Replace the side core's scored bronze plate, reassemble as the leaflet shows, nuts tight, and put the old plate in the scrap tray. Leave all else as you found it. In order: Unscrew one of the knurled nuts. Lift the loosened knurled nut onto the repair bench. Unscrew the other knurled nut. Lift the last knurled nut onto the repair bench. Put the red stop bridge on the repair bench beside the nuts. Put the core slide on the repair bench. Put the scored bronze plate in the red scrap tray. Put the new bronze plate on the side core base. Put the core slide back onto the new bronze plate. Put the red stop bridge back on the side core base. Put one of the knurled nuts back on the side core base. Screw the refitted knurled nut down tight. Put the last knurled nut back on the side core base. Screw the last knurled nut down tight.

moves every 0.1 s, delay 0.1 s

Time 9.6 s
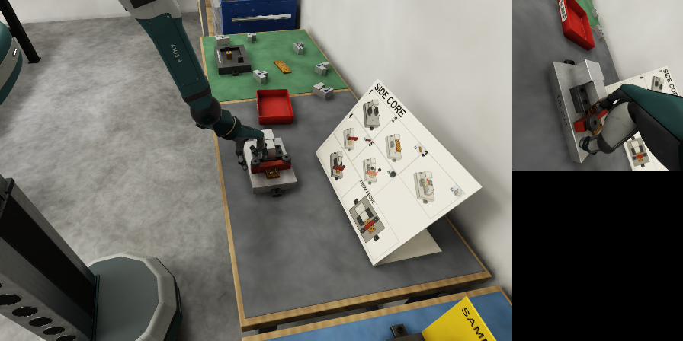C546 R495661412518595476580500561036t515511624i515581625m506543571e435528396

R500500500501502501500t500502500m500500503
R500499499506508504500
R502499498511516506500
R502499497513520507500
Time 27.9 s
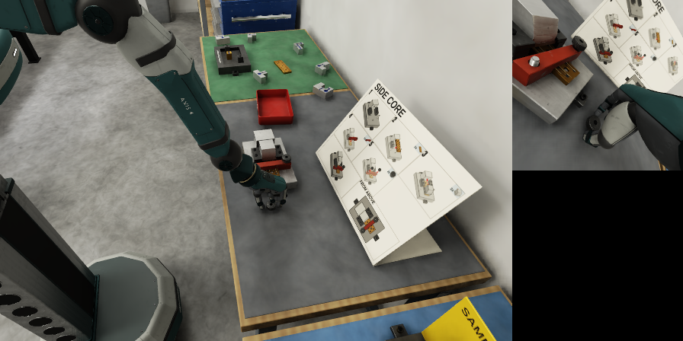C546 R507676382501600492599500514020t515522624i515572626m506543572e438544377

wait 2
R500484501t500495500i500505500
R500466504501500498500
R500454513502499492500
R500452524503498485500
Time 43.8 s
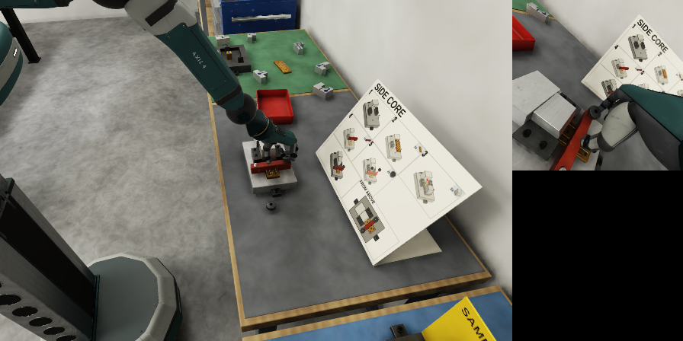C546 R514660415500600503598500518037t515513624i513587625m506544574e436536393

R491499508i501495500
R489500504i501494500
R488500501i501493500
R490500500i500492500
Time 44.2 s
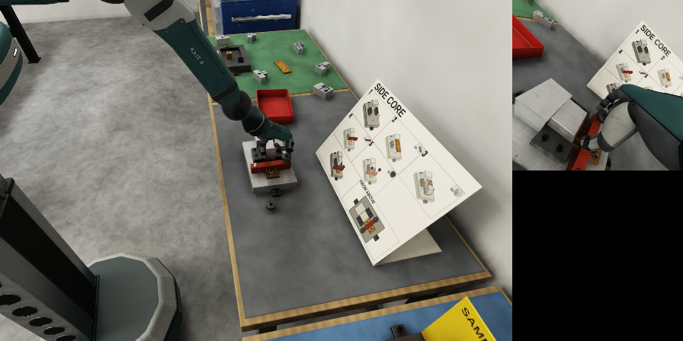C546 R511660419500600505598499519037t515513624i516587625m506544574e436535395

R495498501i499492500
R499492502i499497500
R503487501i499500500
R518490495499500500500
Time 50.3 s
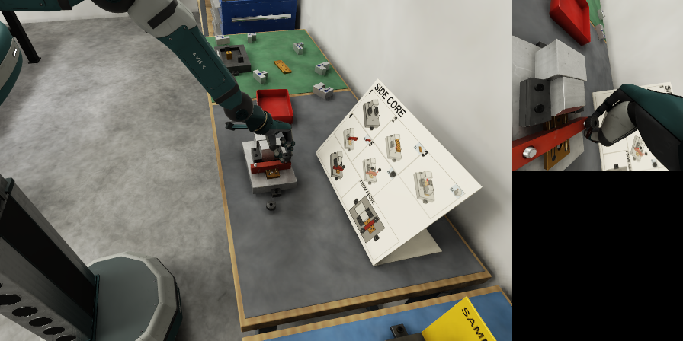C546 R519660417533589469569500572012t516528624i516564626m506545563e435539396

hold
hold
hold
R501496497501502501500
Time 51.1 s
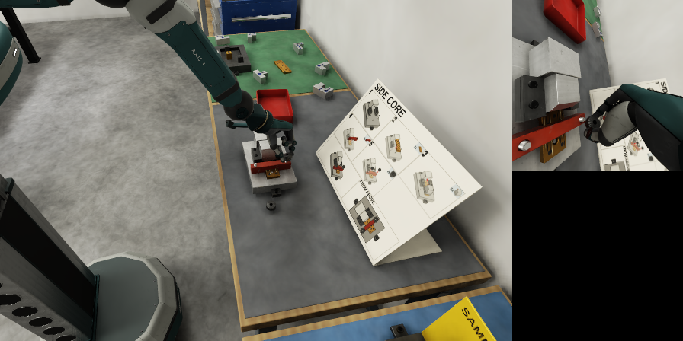C546 R520657414529591471574498568012t516528624i515564626m506545563e436537394

R511501464513523506500i502486496
R511503463513523506500
R511505464513523505500
R510508464513523505500
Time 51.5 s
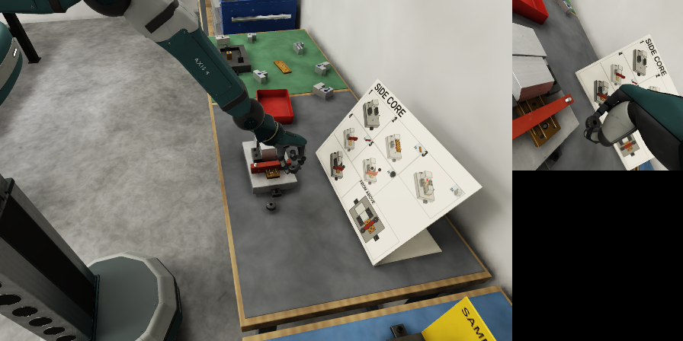C546 R524658400513598482591495540012t516527624i515564626m506545563e438538386

R510513463513523505500
R510520464512522504500
R508526467511520503500
R505528477507514502500
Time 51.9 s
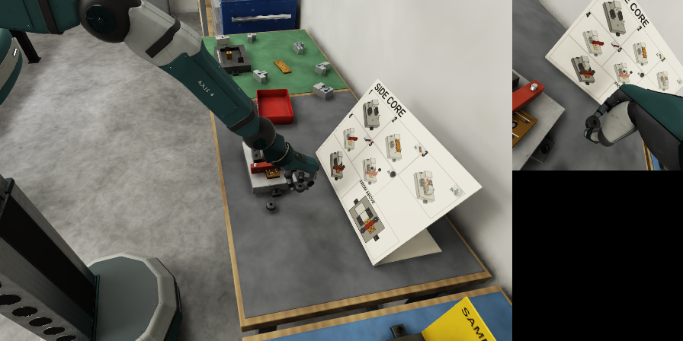C546 R528663386502600498600498508012t516527624i515564626m506545563e438547378

R503527487504507501500
R501520495
R500513498500501499500
R500506499500500499500t500513497
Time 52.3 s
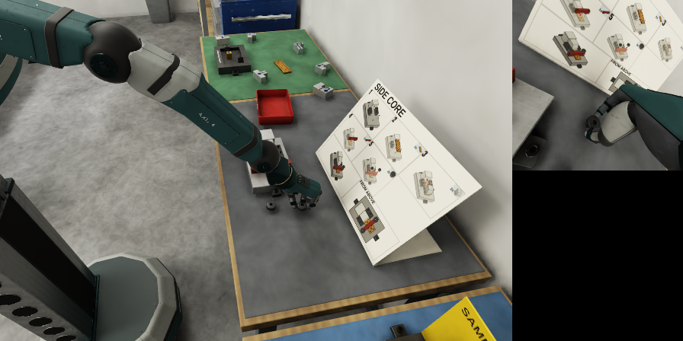C546 R529674380500600506600501494012t516527624i515564626m506545563e435562374

hold
hold
hold
Rt500507498i501493498
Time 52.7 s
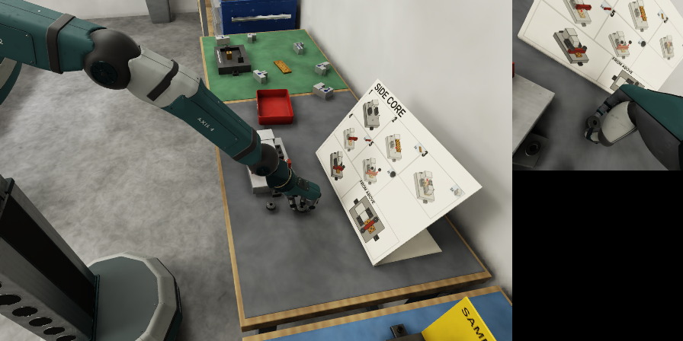C546 R529676380500600506600500494012t515527624i515564626m506545563e435564374

Rt501500500i500501500
Rt500498500i500502500
Rt500496500i500504500
Rt500494500i500507500m500500502
Rm500497504
Rt500499500i500503500m500498507
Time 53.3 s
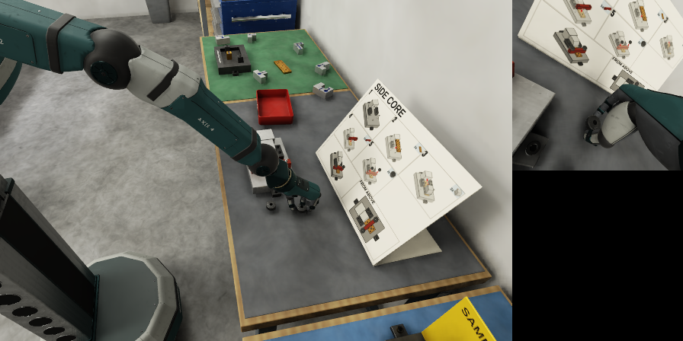C546 R529676380500600506600500494019t515523625i515569626m506545563e435564374

Rm500499507
Rm500501506
Rt500501500m500500502
Rm500500502
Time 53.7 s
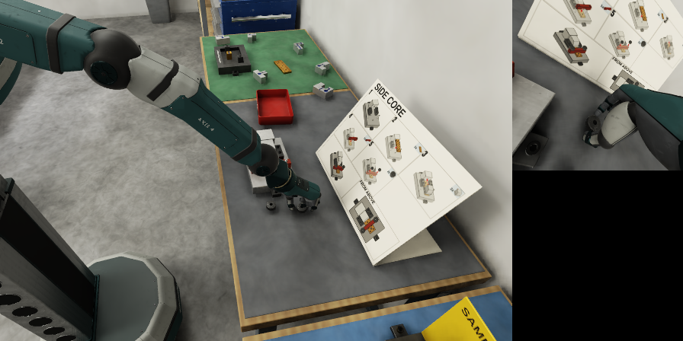C546 R529676380501600506600500494021t515521625i515572626m506543572e435564374

Rm500500502
hold
R500493500t500489500i500511500
R500479501t500477500i500523500m500501501
R496465505500499497500t500468499i500528499
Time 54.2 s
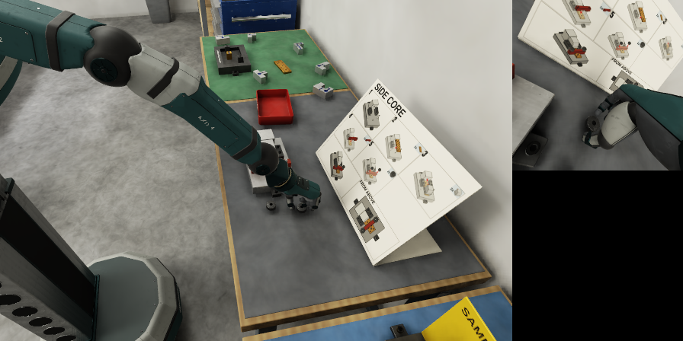C546 R529674380501600506600500494029t515516625i515578626m506543574e435562374

R489456511500497494500t500476498i500522497
R480457519499495489500
R471463529499493484500
R463474537499492480500
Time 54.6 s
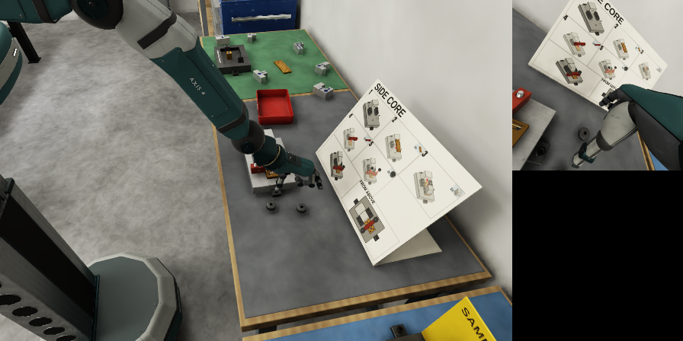C546 R524657386513599505599487499070t515489623i515604624m506544574e438539377

R460483541500490478500
R459490542500490477500
R460493541501490477500
R464495537501491480500
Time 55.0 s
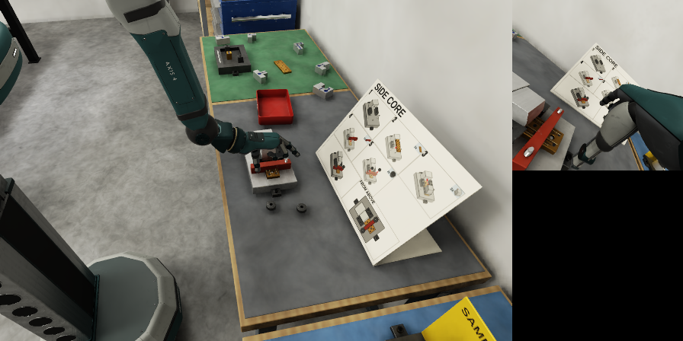C546 R508649402543590508589457512071t515488623i515605623m506544574e437529385

R471495530502493483500
R480497521501495488500
R491500511
hold
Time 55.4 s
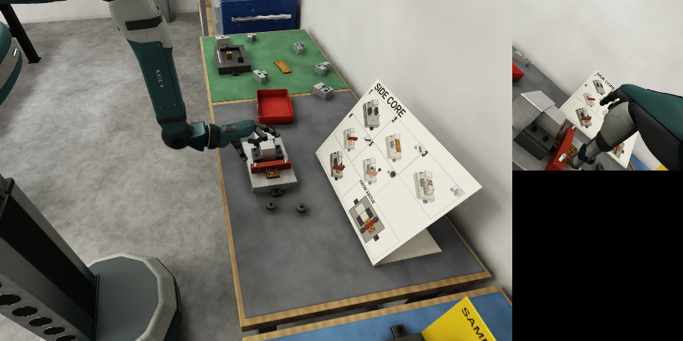C546 R499646412559579514577439519071t515488623i515605623m506544574e436534393

hold
hold
hold
hold
R500500500500500500500
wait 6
Rt500498499i501503499m500500502
Rt500491496i502511495m499508519
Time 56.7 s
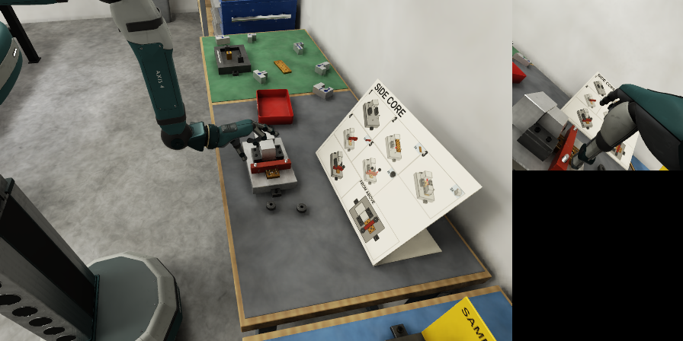C546 R499647413560579514577439519072t515488623i515605623m506544574e436535394

Rt499483491i504519489m497538539
Rt499480486i505520486m494569534
Rt498485489i504514489m499575513
Rt501492492m502545497
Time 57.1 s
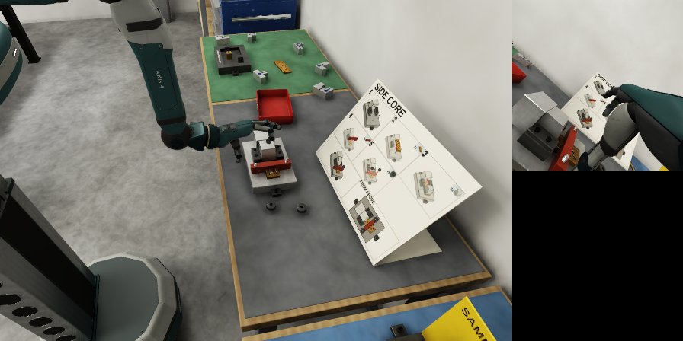C546 R499647413560579514577439519096t514469612i520625611m501594617e436535394

Rt501497496m503523492
hold
R500500501500500501500t500503502i500495504m501500502
R505506502499500509500t500504504
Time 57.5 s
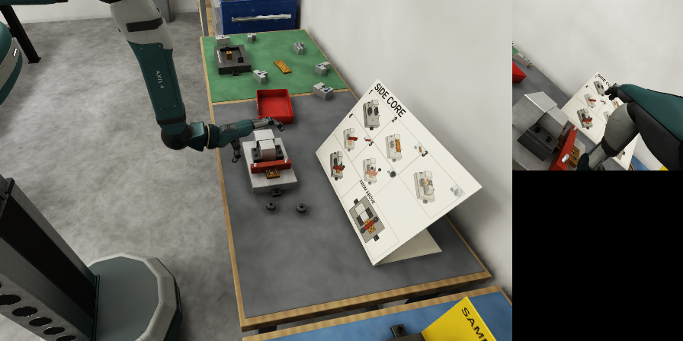C546 R499647413560579514577439519096t515464607i521630608m504629609e436535394

R511513503497501520500t500502503i500499501m500501500
R515517503496501527500t500503502i500497501m500499500
R515517503495501528500t500501501i500499500m499500500
R515517504495502528500t500502501i500497502m500497502
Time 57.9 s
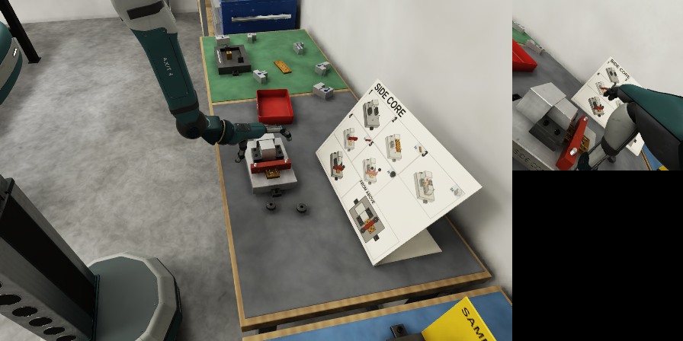C546 R502653414535593510591464520096t515468610i521625611m504627611e436530394

R515518504495502528500t500505503i500496503m500497502
R512521503496502524500t500508504i500494504m500496502
R508524501497501517500t500499500i500502499m500501500
R504523500498500509500m500502500
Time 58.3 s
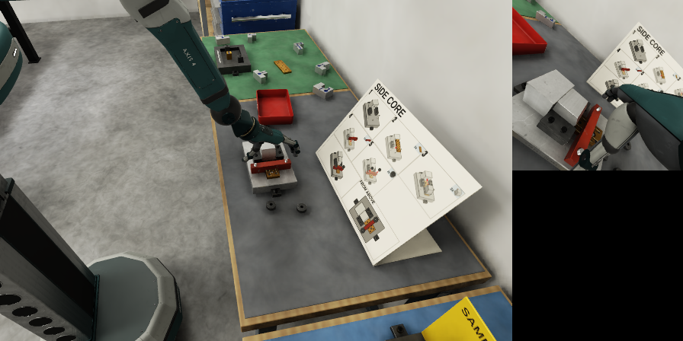C546 R507662415500600504598500519096t515474614i521620614m504623613e436532394

R501518500499500503500
R500511500
R499505499500500500500
hold
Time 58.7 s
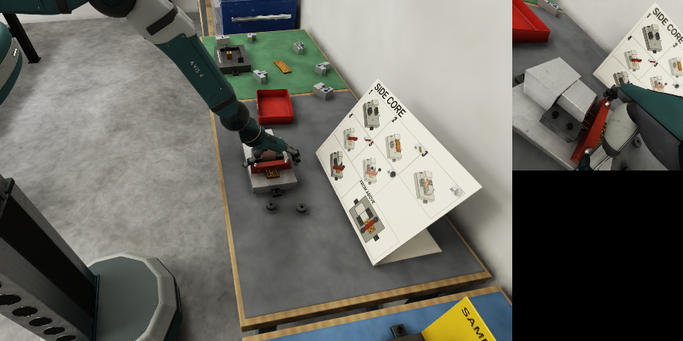C546 R507668415494600503598505519096t515469612i521624611m504626613e436540394

hold
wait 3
R500499500
hold
hold
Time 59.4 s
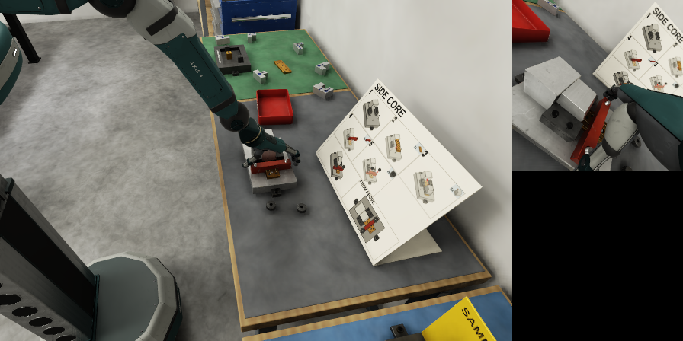C546 R507668415494600502598505519096t515469612i521624611m504626613e436540394

hold
Rt500505503i500496503m500494504
hold
Ri500496504m500494504
Ri500496503m500495503
Rt500501501i500495504m500495504
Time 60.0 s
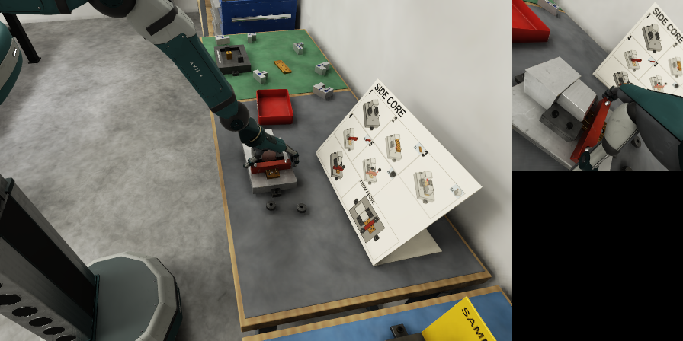C546 R507668415494600502598505519096t515474615i521621615m504619617e436540394

Rt500501501i501494504m500495503
Rt500503502i501499500m500498502
Rt500504502m500501499
Rt500504502i500501499
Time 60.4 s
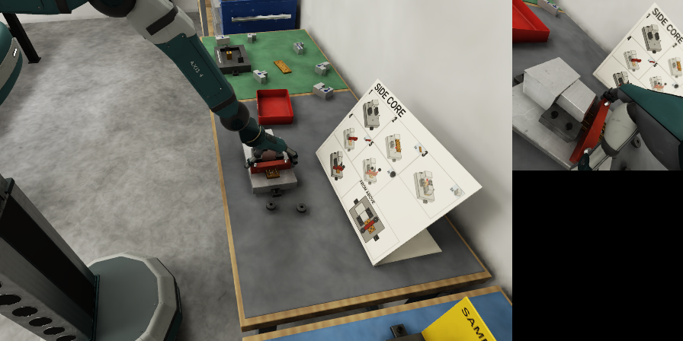C546 R507668415494600502598505519096t515475616i521617618m504615621e436540394

Rt500508503i499491504m500494501
Rt501521506i499481507m500488503
Rt502534508i499472508m500484504
R500500499t502534508
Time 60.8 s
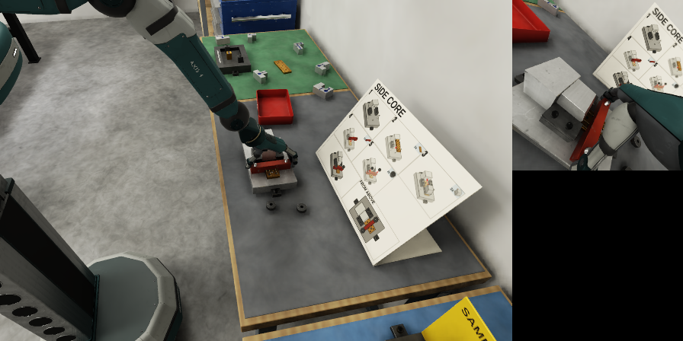C546 R507668415494600502598505519096t515479617i521615618m504614620e436540394

R499498499t502535508m500486503
R499495499
R499491500t501535507
R499486500
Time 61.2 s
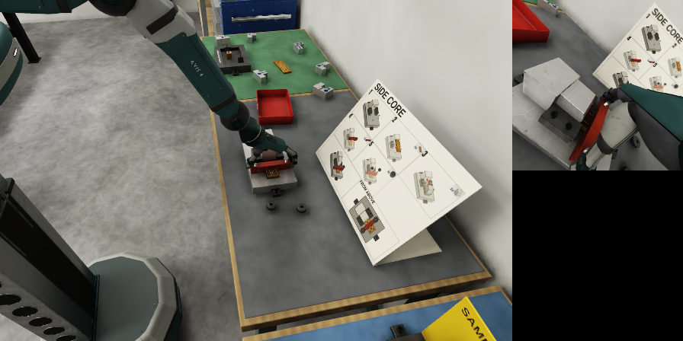C546 R507668415494600502598505519096t515479618i521613619m504613621e436539393

R499484499
R499484499
R500483500
R500481496500501500500
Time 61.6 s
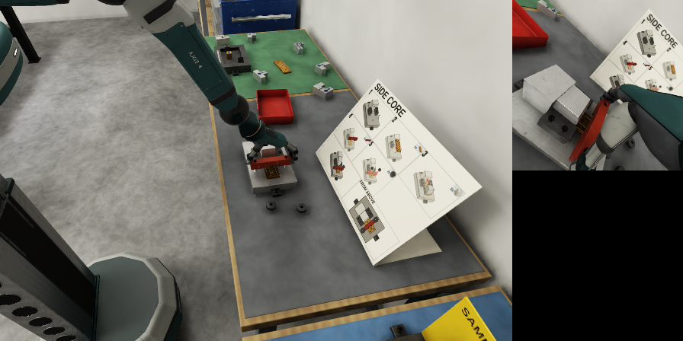C546 R507663415494600502598505519096t515480618i521614619m504614621e436534393

R502478486500503500500
R505480473500505500500
R509487460500507500500
R511496450500509500500
